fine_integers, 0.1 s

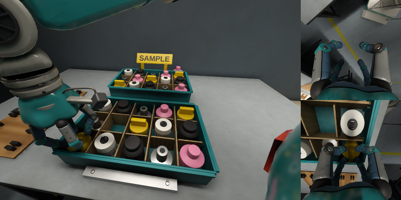R 366 -10 68, 0 -2 -100, -5 100 -2, 30, tips 0 -21 123, 21 0 123, 0 22 123, -22 0 123. L 391 365 198, 1 0 -100, -50 -87 0, 56, tips 0 35 123, 35 0 123, 0 -34 123, -35 0 123. Base. Head -37 37. Camera 146 -53 283, 64 -48 -60, -60 -80 0
36601,-1012,6810,-801,31404,-267,2960,0,-2150,12272,2139,0,12264,0,2150,12267,-2235,0,12257,39099,36509,19800,-30353,8070,-93,5571,0,3474,12288,3475,0,12297,0,-3437,12325,-3504,0,12268,0,0,0,-6490,6409

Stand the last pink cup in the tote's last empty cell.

36721,-1287,8078,-798,31405,-268,3677,0,-2538,12363,2542,0,12365,0,2535,12361,-2605,0,12333,39085,36505,19807,-30352,8070,-97,5581,0,3452,12283,3434,0,12288,0,-3448,12319,-3513,0,12261,1,0,2,-6487,6409
